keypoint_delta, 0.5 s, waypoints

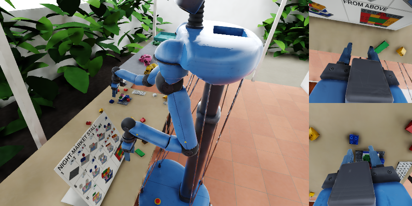R -313 820 1362, -13 99 1, 9 0 100, 48. L -102 811 683, 0 100 0, 28 0 96, 50. Base. Camera 898, 3 55 83, 100 -5 0

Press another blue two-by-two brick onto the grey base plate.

R474520475476499518516498508 L500500500 B500500500
